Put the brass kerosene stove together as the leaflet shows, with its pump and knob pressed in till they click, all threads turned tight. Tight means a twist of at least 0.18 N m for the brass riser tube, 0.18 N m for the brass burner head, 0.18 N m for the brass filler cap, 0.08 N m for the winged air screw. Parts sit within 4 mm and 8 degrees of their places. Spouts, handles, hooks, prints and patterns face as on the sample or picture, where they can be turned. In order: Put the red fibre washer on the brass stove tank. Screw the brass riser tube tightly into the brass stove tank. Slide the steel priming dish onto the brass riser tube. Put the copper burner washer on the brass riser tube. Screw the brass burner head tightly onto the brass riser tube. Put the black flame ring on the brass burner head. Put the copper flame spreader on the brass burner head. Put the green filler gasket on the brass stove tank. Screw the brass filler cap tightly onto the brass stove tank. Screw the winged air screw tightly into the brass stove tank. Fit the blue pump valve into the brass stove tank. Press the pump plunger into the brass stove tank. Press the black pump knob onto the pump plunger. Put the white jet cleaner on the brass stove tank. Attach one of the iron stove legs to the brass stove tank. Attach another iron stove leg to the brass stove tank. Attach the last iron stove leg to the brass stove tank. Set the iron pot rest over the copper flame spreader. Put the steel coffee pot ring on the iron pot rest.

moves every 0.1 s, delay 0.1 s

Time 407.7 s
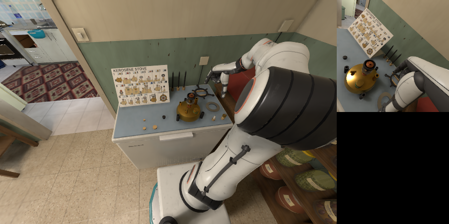C549 R576613393500600500454500589097t522486676i521646677m509562606r486557594l470555584e543532278 E492550

hold
hold
R503497498t500504501i500497501
R505496497t500509502i500491502
R508500496t500512501i500490501
R510507494t500513500i500488500
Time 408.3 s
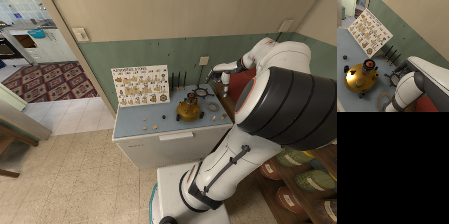C549 R578612392500600500454500589090t521491677i521641678m509562606r486557594l470555584e544532278 E492550

R513514493501501501500t500510500i500489500
R516518492t500510500i500487500
R518521491t500512500i500487500
R519524491t500511500i500488500
R520526490t500510500i500488500
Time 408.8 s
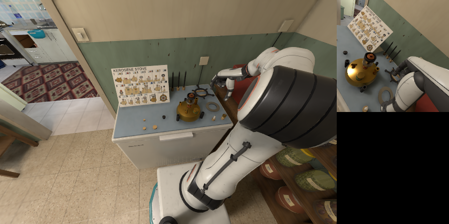C549 R586622388499600501454498589062t521509677i522622678m509562606r486557594l470555584e547533280 E492550

R521526490501500500500t500510500i500488500
R521525490t500509500i500488500
R520524490t500509500i500490500
R519524490t500509500i500495500
R518524491501500500500t500499500i500499500
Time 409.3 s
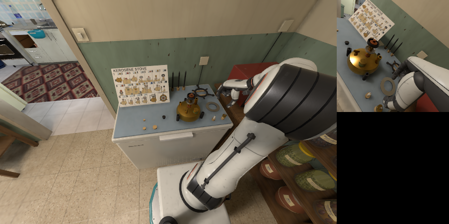C549 R597636383498600502454497589039t521523677i522604678m509562606r486557594l470555584e553534284 E492550

R517522491t500502499i500495499m500500498r500500498l501500499
R516519492t500501500i500498500m499500500r499500500l501500500
R513517493t500506500
R510516495t500505500m500500501r500500501l500500501
R506514497500501500500t500503500i500497500
